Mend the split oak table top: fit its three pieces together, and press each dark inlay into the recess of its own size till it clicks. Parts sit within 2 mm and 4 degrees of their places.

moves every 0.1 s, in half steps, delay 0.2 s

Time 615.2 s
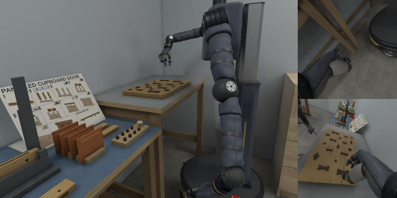C516 R536538616517597481425500434015t515526625i515568626m507543574r490540566l478539559e619478664 L555664404508600495568491428008t535425598i521458564m504346602r490463559l478463554e573548428

L501500509489498498500e608526544
Le608526544
Le608526544
hold
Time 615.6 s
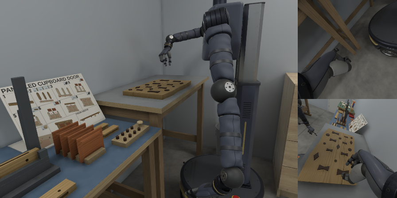C516 R536538616517597481425500434015t515526625i515568626m507543574r490540566l478539559e619478664 L555664403509599494568490428008t535425598i521458564m504346602r490463559l478463554e571549428

Le489494502
L499500498500500500500
hold
Re503516501
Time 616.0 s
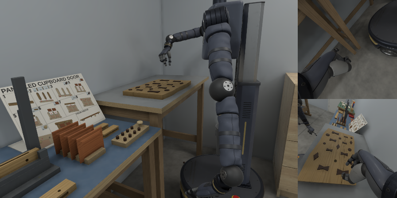C516 R536538616517597481425500433015t515526625i515568626m507543574r490540566l478539559e619477664 L555664404509599493568489428008t535425598i521458564m504346602r490463559l478463554e570548429

hold
Re503518501
hold
Re502516499
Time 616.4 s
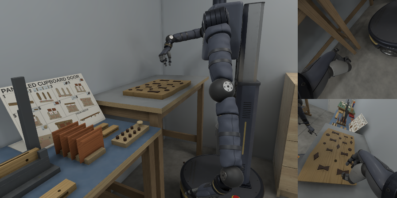C516 R536538616517597481425500433015t515526625i515568626m507543574r490540566l478539559e619480664 L555664403509599493568489428008t535425598i521458564m504346602r490463559l478463554e570548428

hold
Re502516499
hold
Re502518499
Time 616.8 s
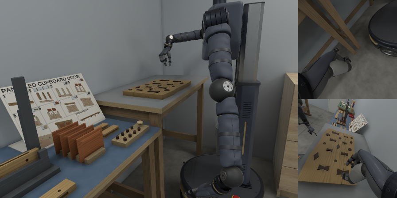C516 R536538616517597481425500433015t515526625i515568626m507543574r490540566l478539559e619483664 L555664403509599493568489428008t535425598i521458564m504346602r490463559l478463554e570548428

hold
Re502518499
Re501522497
hold
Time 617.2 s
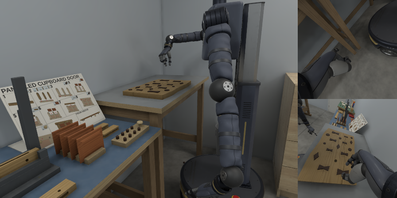C516 R536538616517597481425500434015t515526625i515568626m507543574r490540566l478539559e620486664 L555664403509599493568489428008t535425598i521458564m504346602r490463559l478463554e570548428

Re499520498
Re501528497
Re499528496 L500500500
Re499528496
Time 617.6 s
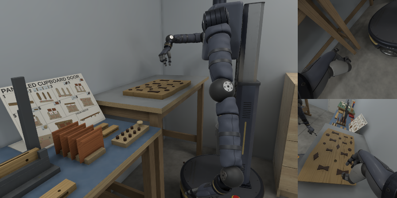C516 R536538616517597481425500433015t515526625i515568626m507543574r490540566l478539559e620490664 L555664403509599493568489428008t535425598i521458564m504346602r490463559l478463554e570548428

Re498532494
Re497536492
Re496542491
Re494548487
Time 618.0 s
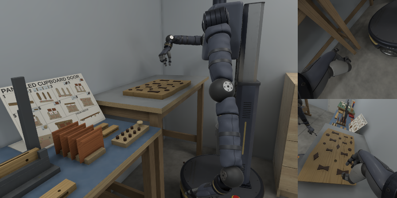C516 R536538616517597481425500434015t515526625i515568626m507543574r490540566l478539559e620497663 L555664403509599493568489428008t535425598i521458564m504346602r490463559l478463554e570548428

Re492556484
Re490560481
R513500516502504499500e511542483
R528500539503512501500e547498495
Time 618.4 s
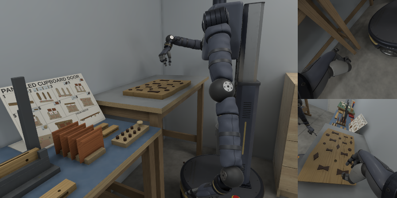C516 R536538616517597481425500434015t515526625i515568626m507543574r490540566l478539559e619507660 L555664403509599493568489428008t535425598i521458564m504346602r490463559l478463554e570548428

R540500553504516502500e573452505
R542498554504516502500e572448503
R540498553501516502500e562488488
R542500561504520502500
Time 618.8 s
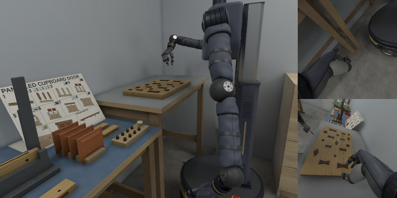C516 R542538625514597481419500441015t515526625i515568626m507543574r490540566l478539559e628508658 L555664403509599493568489428008t535425598i521458564m504346602r490463559l478463554e570548428

R555500576506524501500
R564500587506528501500
R568500589506528501500
R569502587506528501500
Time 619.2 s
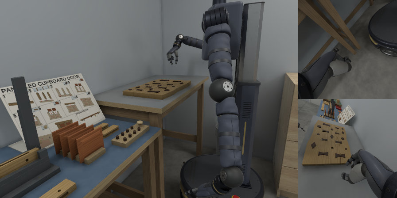C516 R552537640509598482411500455015t515526625i515568626m507543574r490540566l478539559e641512652 L555664403509599493568489428008t535425598i521458564m504346602r490463559l478463554e570548428

R569502584506528501500
R577504577507528500500
R584506567506526498500
R593508554506526498500
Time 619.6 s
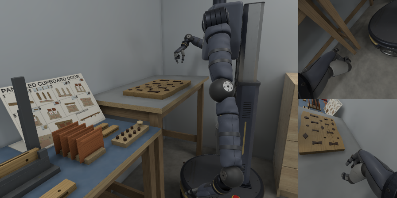C516 R568537659503599484403499475015t515526625i515568626m507543574r490540566l478539559e651522642 L555664403509599493568489428008t535425598i521458564m504346602r490463559l478463554e570548428

R600510540507526500500e545520444
R605512525507524500500
R606514512506522498500
R606516502506520498500
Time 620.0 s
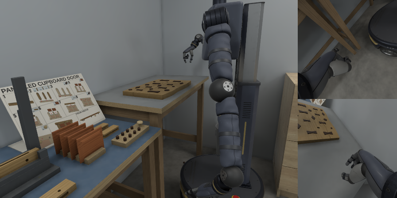C516 R589539670500599489400499495015t515526625i515568626m507543574r490540566l478539559e659527631 L555664403509599493568489428008t535425598i521458564m504346602r490463559l478463554e570548428

R608516496506518498500
R607516495506518498500
R607516495506518498500
R607520495504520499500
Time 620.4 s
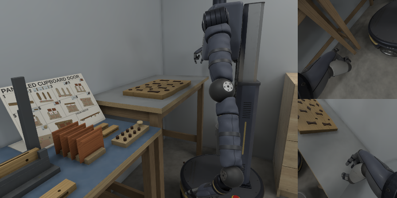C516 R612542671499600494401500511015t515526625i515568626m507543574r490540566l478539559e668531615 L555664403509599493568489428008t535425598i521458564m504346602r490463559l478463554e570548428

R604522491503520498500
R598534486505520497500
R587550479504520495500
R570570471501522494500
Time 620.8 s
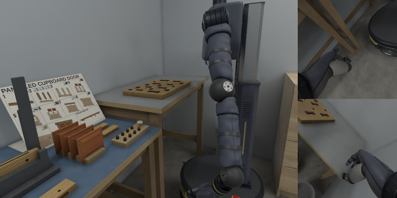C516 R636547669499600498403499525015t515526625i515568626m507543574r490540566l478539559e673532600 L555664403509599493568489428008t535425598i521458564m504346602r490463559l478463554e570548428

R546584465501520494500
R530594461499520496500
R519596459499518496500
R516598459499518496500
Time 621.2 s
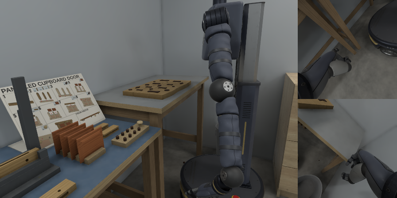C516 R650563662502600499409502541015t515526625i515568626m507543574r490540566l478539559e672536583 L555664403509599493568489428008t535425598i521458564m504346602r490463559l478463554e570548428

R516598459497518495500
R513598458497518495500e471514445
R513598458498518497500e491494446
R514584462498516497500e508480457
